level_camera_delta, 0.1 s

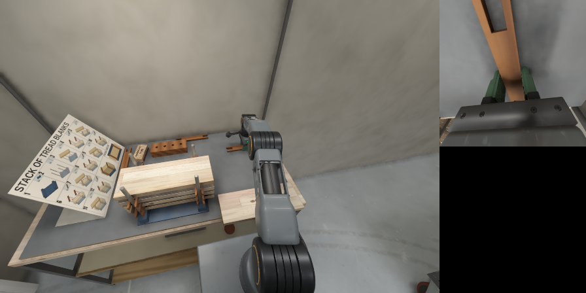R 148 701 684, 0 100 0, -19 0 98, 31. Base. Head -12 46. Camera 727, 0 72 70, 100 0 0

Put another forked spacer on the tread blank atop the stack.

R500496500500500500469 B500500500 E500500
